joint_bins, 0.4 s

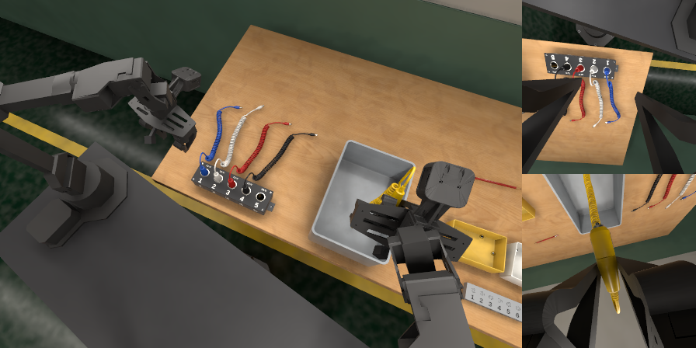R joints 46 -17 96 -23 61 34, 381 -233 382, 68 22 -70, -28 96 3, 19. L joints 48 -5 91 3 95 49, 276 220 281, -5 -2 -100, -3 100 -2, 66. Camera 145 -146 849, 29 25 -92, 58 -81 -4

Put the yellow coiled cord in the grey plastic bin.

115 155 141 159 136 119 36 128 128 128 128 128 128 255
